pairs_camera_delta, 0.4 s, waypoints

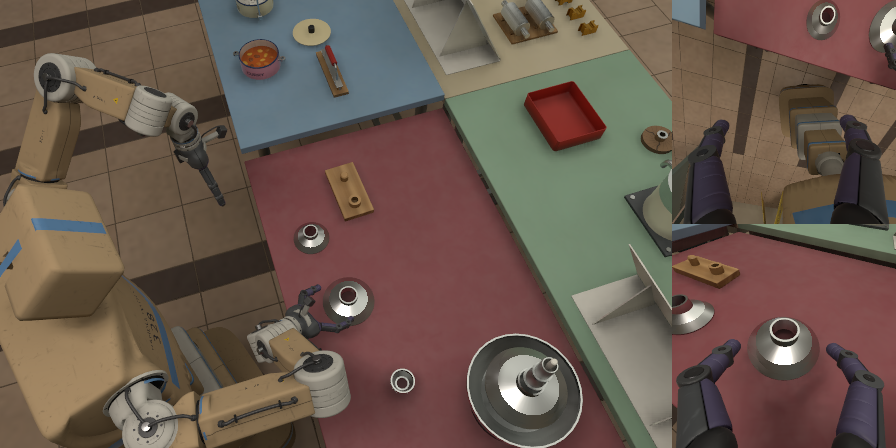R -8 202 1402, 62 -26 74, 70 61 -38, 102, tips 0 -60 146, 0 59 147. L -308 -106 1312, 5 48 88, 58 70 -42, 126, tips 0 75 146, 0 -74 147. Base. Camera 2153, -3 -49 -87

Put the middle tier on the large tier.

R: position x=+4 y=+0 z=+5 rotation rx=-0.1 ry=-0.2 rz=+0.1 grip=-15 thumb thumb_x=+0 thumb_y=+12 thumb_z=+0 index index_x=+0 index_y=-9 index_z=+0 | L: position x=+0 y=+1 z=-1 rotation rx=-0.1 ry=+0.0 rz=+0.0 | base forward=+0 left=+0 turn_left=+0.0
